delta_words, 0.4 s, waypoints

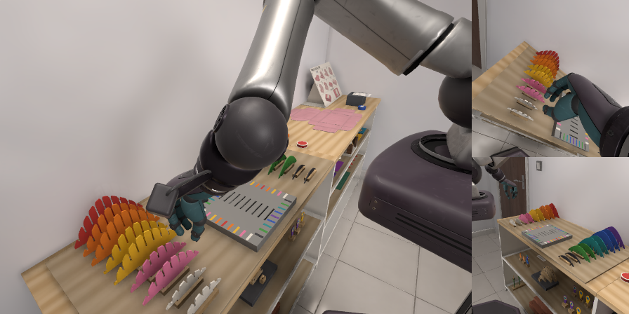R -95 298 293, -4 100 3, -79 -5 61, 14, tips 15 32 124, 24 61 125, 6 61 126, -10 40 66, -21 39 59. Base. Camera 524, -2 48 88, 100 5 0

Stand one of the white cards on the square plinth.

R down 106 open 1t500500500i500500500m500500500r500500500l500500500
